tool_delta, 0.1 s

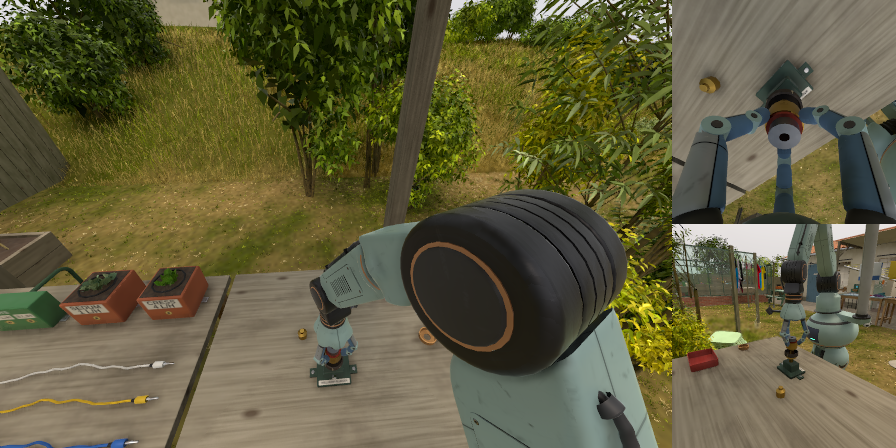R -7 639 303, 0 100 0, 34 0 -94, 39, tips 0 -27 146, 23 14 146, -24 14 146. Base. Camera 1576, 0 59 81, 100 0 0

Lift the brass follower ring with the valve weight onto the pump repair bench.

R500498469500500500485t500513495i485491493m516491493 B500500500
